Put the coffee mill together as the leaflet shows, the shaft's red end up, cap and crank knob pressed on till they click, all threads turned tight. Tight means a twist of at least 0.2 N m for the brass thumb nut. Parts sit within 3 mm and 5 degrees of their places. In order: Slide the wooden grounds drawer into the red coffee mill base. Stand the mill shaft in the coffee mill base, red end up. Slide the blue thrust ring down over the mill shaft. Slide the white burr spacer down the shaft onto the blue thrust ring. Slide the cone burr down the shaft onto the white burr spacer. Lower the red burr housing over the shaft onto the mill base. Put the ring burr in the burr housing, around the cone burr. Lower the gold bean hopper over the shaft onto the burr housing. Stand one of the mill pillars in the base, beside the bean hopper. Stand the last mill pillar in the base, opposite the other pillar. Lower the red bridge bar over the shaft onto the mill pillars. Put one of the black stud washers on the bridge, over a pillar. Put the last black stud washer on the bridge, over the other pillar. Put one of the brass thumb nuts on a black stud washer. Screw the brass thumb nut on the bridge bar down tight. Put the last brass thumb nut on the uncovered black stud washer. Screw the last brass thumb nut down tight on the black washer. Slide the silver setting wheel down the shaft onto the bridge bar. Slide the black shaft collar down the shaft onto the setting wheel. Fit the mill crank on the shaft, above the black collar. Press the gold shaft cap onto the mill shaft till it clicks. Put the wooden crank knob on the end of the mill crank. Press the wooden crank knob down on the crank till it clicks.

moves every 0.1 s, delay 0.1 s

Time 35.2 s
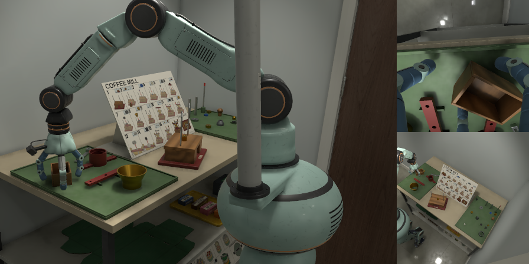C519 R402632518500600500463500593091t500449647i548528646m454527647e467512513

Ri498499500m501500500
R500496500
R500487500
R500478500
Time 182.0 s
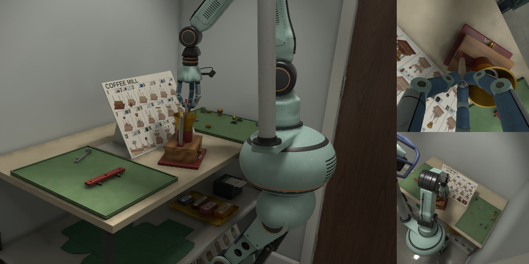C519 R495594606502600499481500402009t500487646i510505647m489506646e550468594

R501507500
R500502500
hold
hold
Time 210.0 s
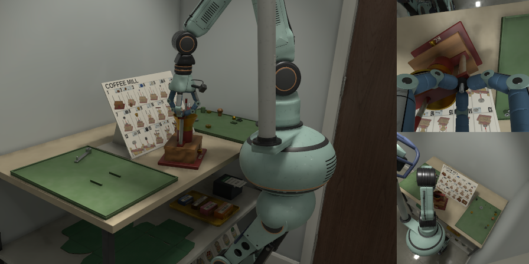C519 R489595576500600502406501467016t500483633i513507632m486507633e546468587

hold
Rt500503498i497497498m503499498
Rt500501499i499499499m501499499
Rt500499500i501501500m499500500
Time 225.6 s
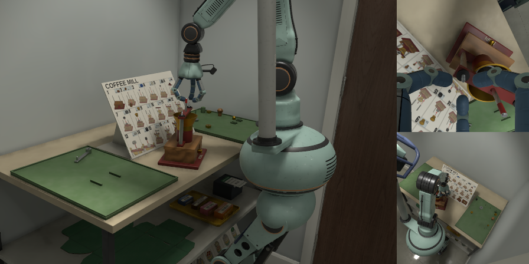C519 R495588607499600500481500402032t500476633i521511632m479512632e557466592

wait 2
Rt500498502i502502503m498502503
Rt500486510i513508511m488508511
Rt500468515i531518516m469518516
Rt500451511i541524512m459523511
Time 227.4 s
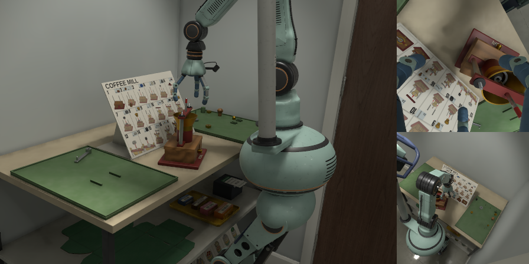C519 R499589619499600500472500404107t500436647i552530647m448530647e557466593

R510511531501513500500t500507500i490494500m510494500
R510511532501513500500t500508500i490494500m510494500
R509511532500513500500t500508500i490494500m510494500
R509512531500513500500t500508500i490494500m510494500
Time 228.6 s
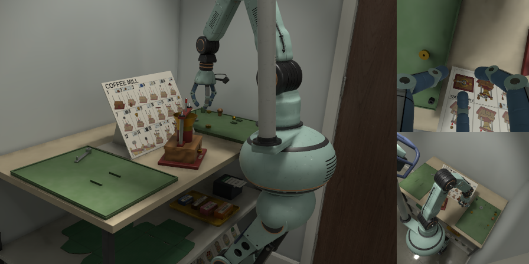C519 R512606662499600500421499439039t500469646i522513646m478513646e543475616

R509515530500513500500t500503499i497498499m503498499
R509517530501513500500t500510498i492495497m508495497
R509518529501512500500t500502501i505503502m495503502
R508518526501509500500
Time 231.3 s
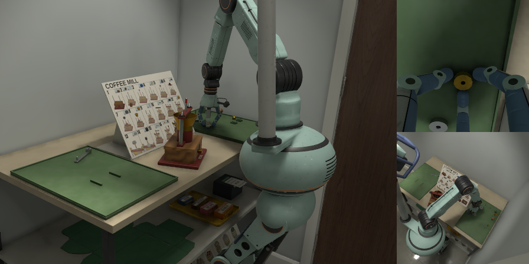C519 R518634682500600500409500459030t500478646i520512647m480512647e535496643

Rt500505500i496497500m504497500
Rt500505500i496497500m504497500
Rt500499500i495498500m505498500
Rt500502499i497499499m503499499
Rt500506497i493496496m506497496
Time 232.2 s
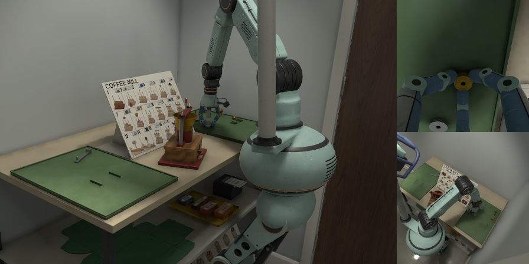C519 R518634682500600500409500459021t500482646i516509646m484509646e535496643

hold
hold
R500491499m508495496
R499481498
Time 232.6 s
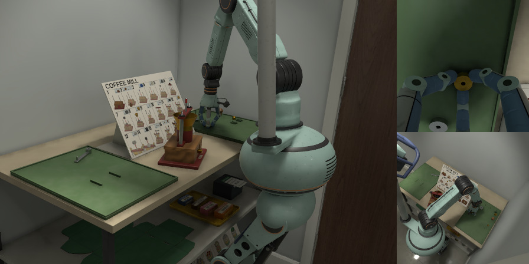C519 R518634682500600500409500459022t500482646i516509647m484509647e535495642

R498470492
R496463485500501500500
R494460477t500506497i492496496
R492461470t500507497i491495495m509494495
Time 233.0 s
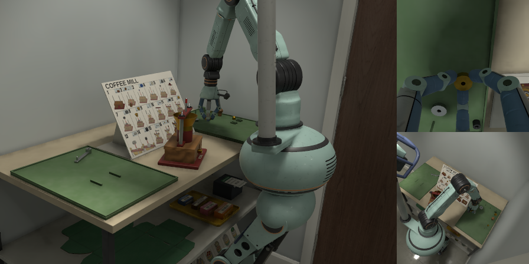C519 R517620677500600501408500460021t500482646i516509647m484509646e539484631

R490463466499501500500t500508497i489495495m510494495
R489465463m511493495
R490467461499501500500
R490469460499501499500t500508496i490494495
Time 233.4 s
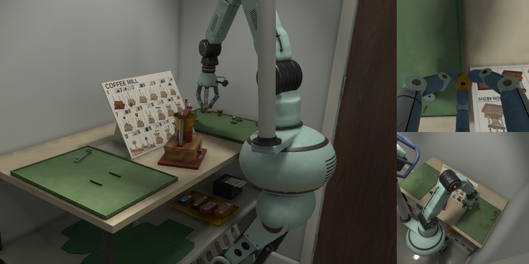C519 R513604662500600501408500461021t500482646i516509646m483509646e545474613

R488471459499501499500m511494494
R488473458499501500500
R488475457499502500500
R488476455
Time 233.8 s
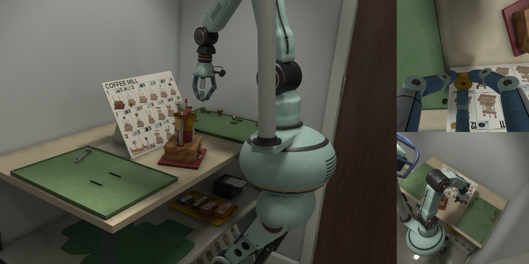C519 R508591643500600501407501463021t500482646i516509646m484509646e553468598

R487477455
R487479454499501500500
R487481454
R486482454498501500500
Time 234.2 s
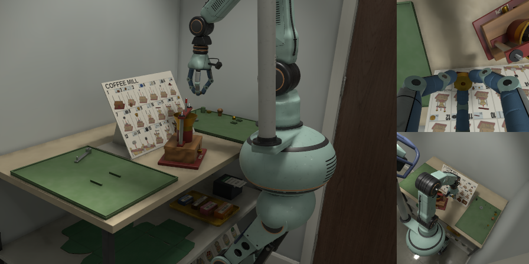C519 R503582623501600501406501465021t500482646i516509646m484509646e563465590

R486484453498501500500
R486486451498501500500
R486489451499501500500
R486491450499501500500
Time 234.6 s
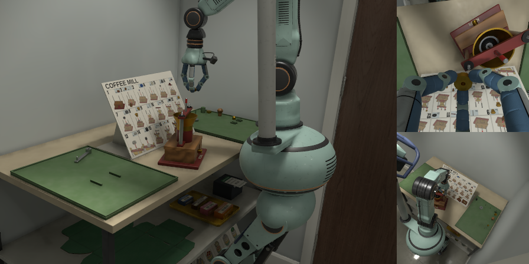C519 R497575602501600501406501466021t500482646i516509646m484509646e568465589

R486496451498501500500
R487502453498501500500
R489509461
R492515472
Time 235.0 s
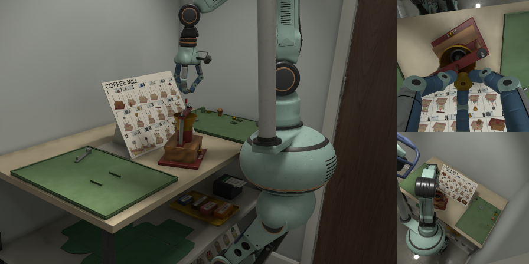C519 R491575580501600500405501468021t500482646i516509646m484509646e562465590

R495516484
R498514494
R500508499t500507498i491496496m509494496
Rt500505498i492497497m507495497
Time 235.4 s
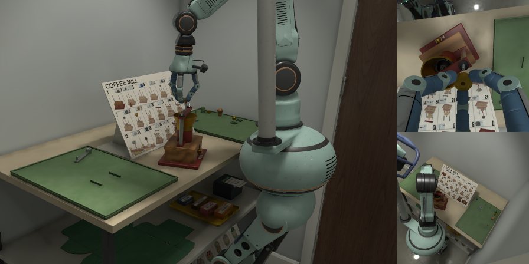C519 R490580576501600500405501468021t500482646i516509646m484509646e557466589

hold
Ri493497497m508495496
R499501500
R499507500
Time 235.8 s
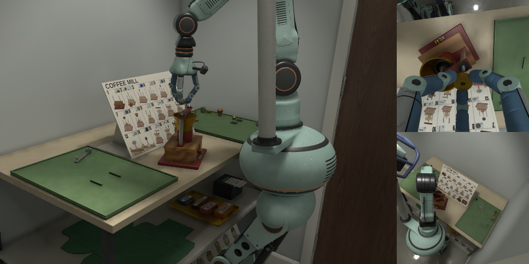C519 R490580576501600499405501468022t500482646i516509646m483509647e557466589

R500513499501500500500
R500513499
R500512500
R500509500
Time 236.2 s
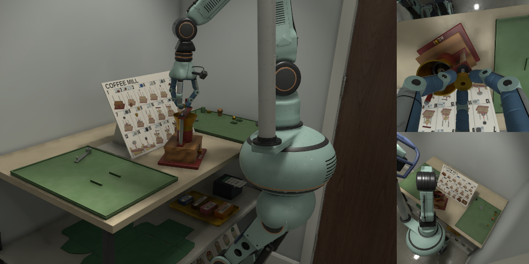C519 R490586576501600500405501468022t500482646i516509646m483509646e553467589

R500505500
R500503500
R500501500
hold
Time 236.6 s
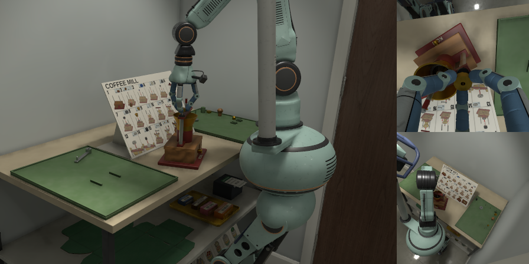C519 R490588576501600500405501468022t500482646i516509646m483509646e552467589

hold
R500504500
R500507500
R500505500
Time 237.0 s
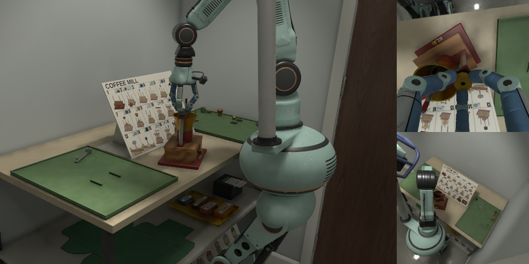C519 R490589576501600500405501468022t500481646i516509646m483508646e550467588

hold
Rt500507497i492495496m509496496
Rt500506498i494496497m508496497
Rt500507497i493496496m508496496
R499501500504500500500t500508497i492495496m510495496
R499501499508500500500i491495496m511495495
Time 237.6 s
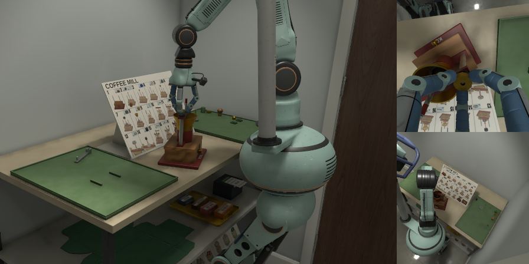C519 R490590576501600501405501468021t500481646i516509646m484509646e550467588

R499501498511500499500i491495496m509495496
R499501498511503499500i491495496m510494495
R499501499508521502500t500509496i490495496m511494495
R499501500504541506500
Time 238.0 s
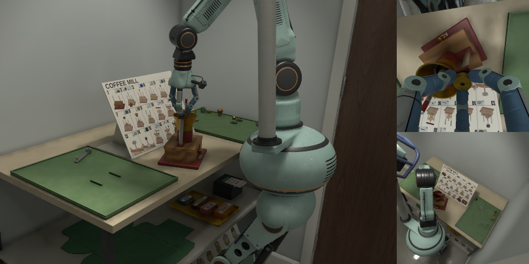C519 R490590576502599516404506474021t500481647i516507645m484508646e547468586

R500501500502550508500i490497497
R500501501502551509500m511493494
R499501501502551509500
R499501501502551509500
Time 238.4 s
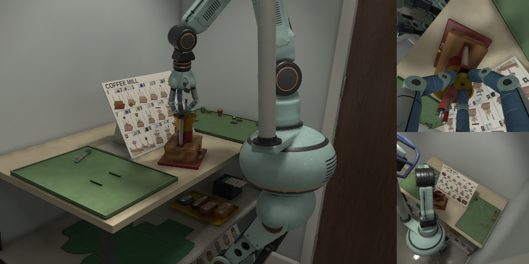C519 R490590576503599517411494546021t500482646i516507646m484509647e547468586

R500501501502551509500
R500501501501550509500
R500501501501551509500
R500501501502550508500i489497495m511491493
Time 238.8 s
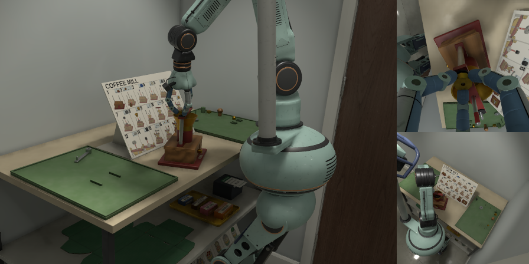C519 R490590576502599516471485595021t500482646i516508646m484510647e547468586

R500501501502550508500
R500501501502551509500
R500501501502551509500
R500501500502547508500
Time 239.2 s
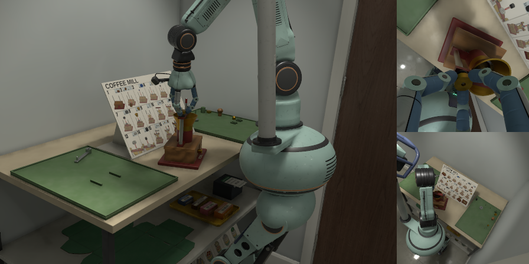C519 R489590576503599516547484587021t500482646i516508647m484509646e547468586

R500501500501529505500
R500500500501510502500
R500500500501502500500
Rt500506498i490498496m508492496
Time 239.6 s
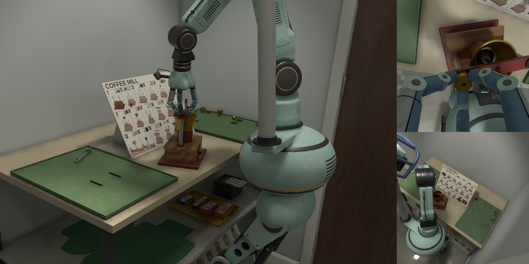C519 R489590576502599517575487564021t500482646i517508647m484509646e547468586

R500501500500499500500t500504499i494500498m505495498
R500501500500497499500t500501499i498500499m502498499
R500501500500491498500t500499500i501500500m499500500
R500501500499474496500t500497500i503501500m498502500
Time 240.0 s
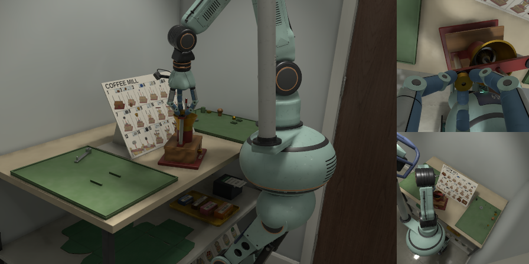C519 R489590576503599517573486567023t500482646i517509647m483510646e546468586

R501500500499458493500t500496500i504501500m497502500
R501500501499451492500
R500500500498449491500i502502500
R499500500498449491500t500499500
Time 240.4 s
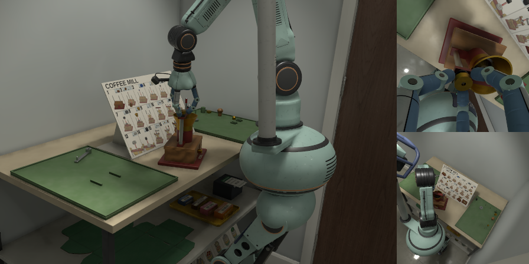C519 R490590576503599517518483597030t500478646i521510647m480511646e546468586

R499500500498449491500t500499500
R500500500499449491500t500498500m499501500
R500500500499449491500
R500500500498448491500
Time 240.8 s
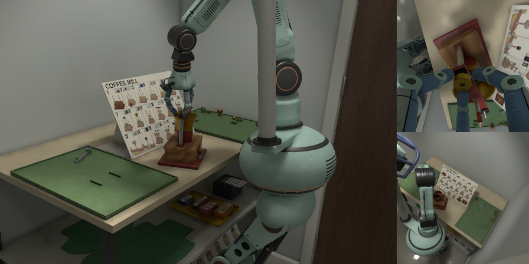C519 R490590576503598517435489575033t500476646i521512647m479512646e546468586

R500500500498448491500
R500500500498449491500
R500500500498449491500
R500500500498449491500
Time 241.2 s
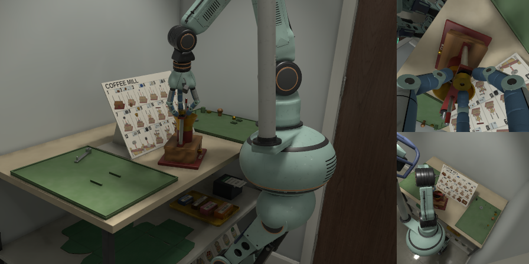C519 R490590576503599517401500516033t500475646i521512647m479513646e546468586

R500500500498449491500
R500500500498448491500
R500500500499448491500
R500500500499448492500
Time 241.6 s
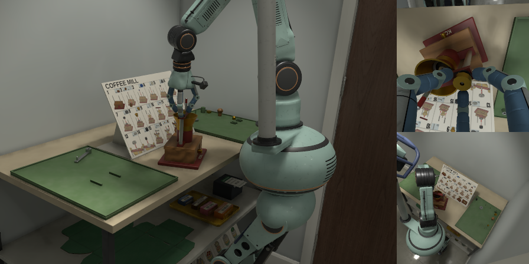C519 R490590576503599517420512441033t500475646i521512647m479513646e546468586

R500500500498449492500
R500500500498449491500
R500500500499450491500
R500500500499449491500
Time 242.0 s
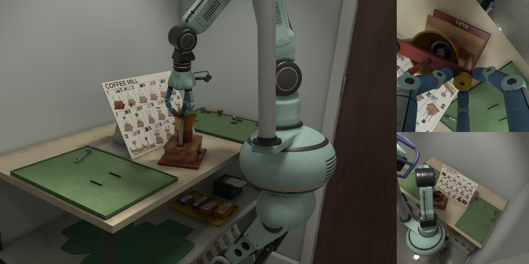C519 R490590576503599516486517402033t500475646i521512647m479513646e547468586

R500500500498449491500
R500500500498449491500
R500500500499449492500
R500500500499449492500
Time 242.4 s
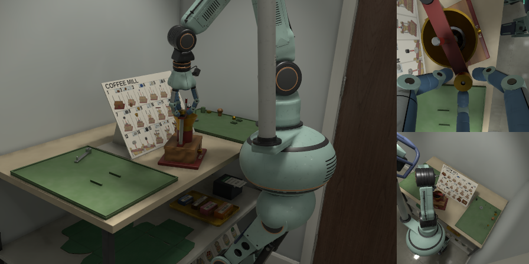C519 R489590576503599517569510428033t500475646i521512647m479513646e546468586

R500500500498449491500
R500500500498449491500
R500500500499452492500
R500500500499471495500
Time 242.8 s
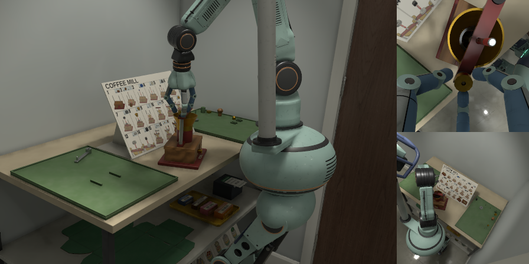C519 R489590576503599517599499487033t500475646i521512647m479513646e546468586

R500500500499491498500
hold
hold
R500500500500501501500t500504500i495497499m504497500
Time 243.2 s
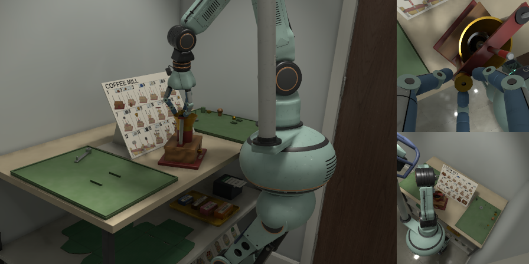C519 R489590576503599516600496504033t500475646i521512647m479513646e546468586

R500500500501503501500
R500500500501505501500i495498500
R500500500500508501500t500504501i496498500m504498500
R500500500500525504500i500501500m504498500
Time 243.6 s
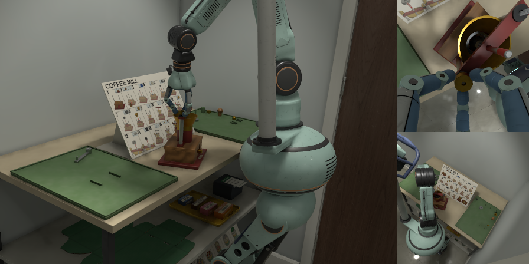C519 R490590576503599517600498496025t500480646i518509647m482510647e546468586

R500500500501543507500t500504500m499500500
R500500500502551509500t500502499i494498498m503497498
R500500500502552509500t500504497i489495496m507494496
R500501500502552509500t500507496i486492494m512492494
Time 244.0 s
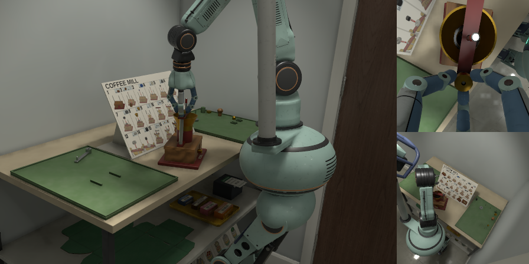C519 R490590576503599517572510431023t500481647i517509647m483510646e547468586

R500500500502552509500t500508496
R500500500502552508500
R500500500501553508500i488495494
R500500500502553509500m511495495
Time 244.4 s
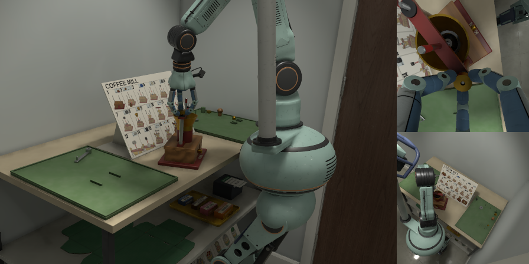C519 R490590576504599516499516401021t500481646i516508646m484509646e546468586

R500500500502552509500i488495495
R500500500502552509500
R500500500502553509500
R500500500502552509500
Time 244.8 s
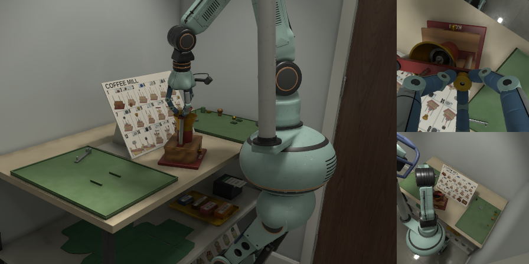C519 R490590576504599516427514433021t500481646i516508646m484509646e546468586

R500500500502552509500
R500500500502553509500
R500501500502552509500
R500501500502552509500
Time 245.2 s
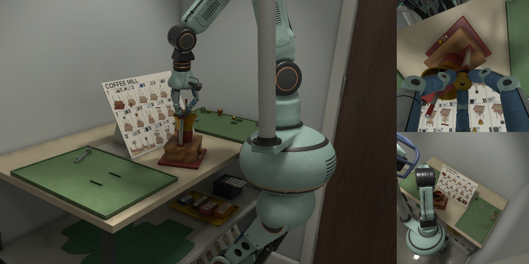C519 R490590576503599516400502506021t500481646i516508646m484509647e546468586

R499501500502553509500
R499501500502552509500
R499500500503552509500
R499500500503552509500
